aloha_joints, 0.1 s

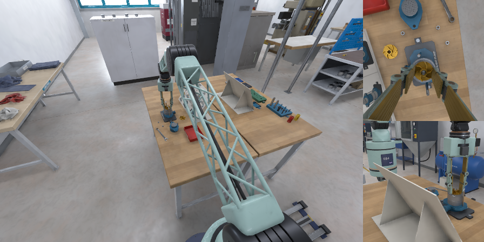R joints 3 68 51 0 61 18, 1080 -48 124, 0 0 -100, 35 94 0, 49. Torso joints 281. Camera 59 182 858, 70 -25 -66, -34 -94 0
[0.046, 1.186, 0.892, 0.001, 1.066, 0.313, 0.28, 0.281]

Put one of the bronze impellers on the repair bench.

[0.046, 1.167, 0.890, 0.002, 1.086, 0.313, 0.23, 0.281]
